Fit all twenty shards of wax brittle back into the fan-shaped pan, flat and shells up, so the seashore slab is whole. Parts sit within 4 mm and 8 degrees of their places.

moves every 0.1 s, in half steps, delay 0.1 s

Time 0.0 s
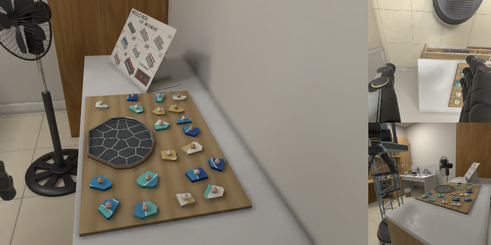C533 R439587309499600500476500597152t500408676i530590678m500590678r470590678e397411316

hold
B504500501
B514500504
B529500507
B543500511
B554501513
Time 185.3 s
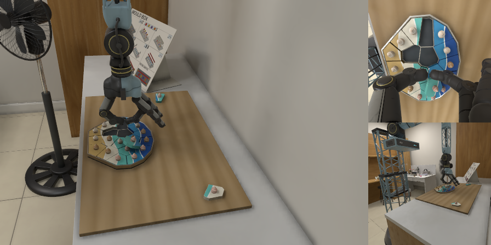C533 R461638459500600500598500520002t500485658i530620661m500510660r470620661e452454451

R500500500500500500500t500501500m500502500r500503497
R503498495496504501500t500496500m500506500
R508498490490512502500t500492501m500510500
R517498484483526506500t500492500
R526496476476538511500e429524582
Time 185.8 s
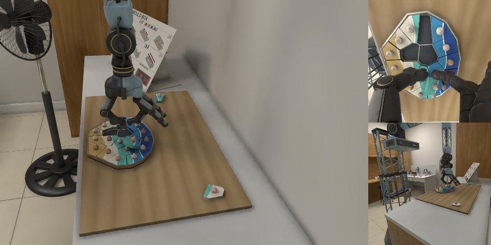C533 R462638457499600496599502515009t500483658i530624657m500515660r470624657e450454454

R533496471470548514500e432544579
R538498466465554519500e448560566
R538498464466554521500e474574544
R536496466470550522500e498574521
R531498469477542519500
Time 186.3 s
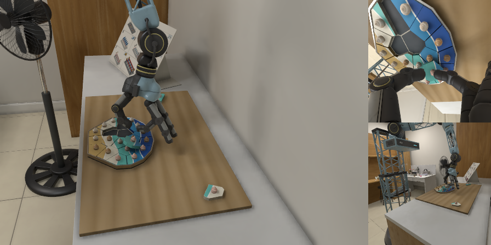C533 R470637449477594475594515469016t500479658i530625657m500519660r470624657e437466470

R522498477484530513500
R512498487491518508500
R503498495
hold
hold
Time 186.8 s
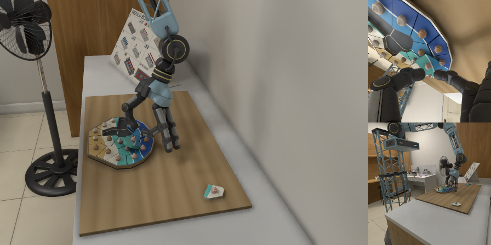C533 R474636445464589471585518450016t500479658i530625657m500519660r470624657e441475469

hold
R495508497
R488516492500498502500
R484524489
R485524489t500503500m500498500
R488522492t500506500m500495500
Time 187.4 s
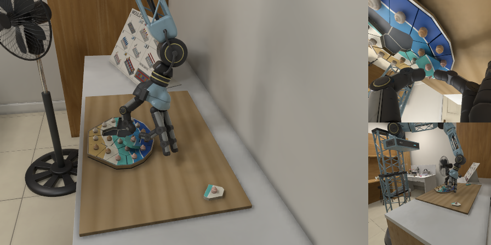C533 R472639444463588471585519451016t500479658i530625657m500519660r470624657e441477469

R493516493m500495500
R495510497m500495500
R500504498498500500500t500499500m500495500
Rt500500499i500499501m500498499r500499501
R500502498t500501498i500495504m500498498r500496504
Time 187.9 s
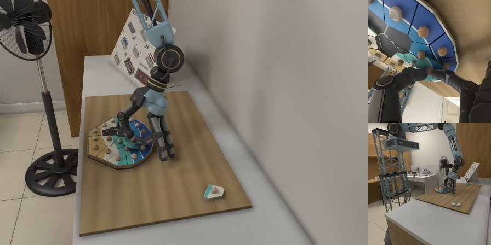C533 R470642443463588471585519451008t500483658i530625657m500514661r470624657e442480469

Ri500494505r500494505
Rt500502499i500494505r500493506
Ri500493506r500492506
Ri500493505r500493505
R500498500i500496503r500494504
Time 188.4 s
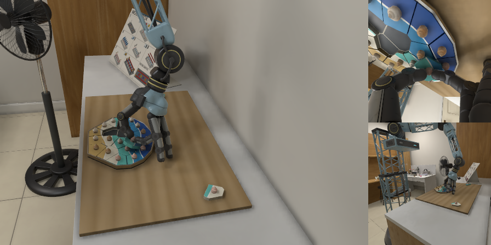C533 R470642442463588470585519451008t500482657i530618663m500514660r470617663e442480469

Ri500499500r500496503
R500498500i500497502
R500498498
R500496498
R500496500
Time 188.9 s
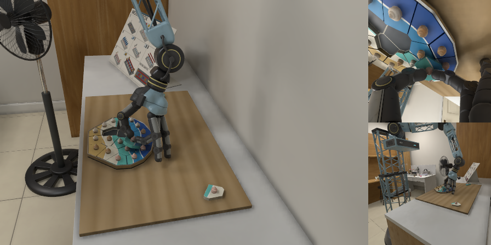C533 R470642443463588470585519451008t500482658i530613666m500514660r470611668e441480469

R500494500
R500484500
R498474500502498498500
R492468512507496493500
R485470526511496485500
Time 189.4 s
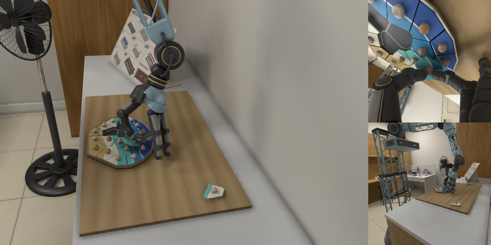C533 R470639442464588470585519451008t500482658i530612667m500514660r470611668e441477469

R474476544520494476500
R464482556526490466500
R461488561527490464500e485418487
R462494557525494464500e505434473
R470500545521496471500e532454455
